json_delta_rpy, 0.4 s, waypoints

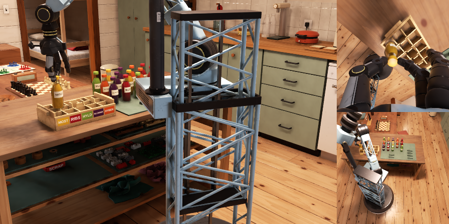R 426 548 1053, 7 -3 -100, 93 -36 8, 22, tips 0 -25 175, 30 95 176, 0 21 177, -30 94 176. Base. Camera -1354 562 1464, 90 -28 -33, -30 -96 0

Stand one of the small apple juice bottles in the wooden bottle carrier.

{"arm": {"position": {"x": 0.0, "y": 0.0, "z": -40.0}, "grip": 0.05, "thumb": {"thumb_x": 0.0, "thumb_y": 16.0, "thumb_z": -6.0}, "index": {"index_x": 0.0, "index_y": -0.4, "index_z": 0.2}, "middle": {"middle_x": 0.0, "middle_y": -23.1, "middle_z": -10.0}, "ring": {"ring_x": 0.0, "ring_y": 0.6, "ring_z": 0.2}}, "base": {"forward": -0.2, "left": 0.0, "turn_left": -0.1}}
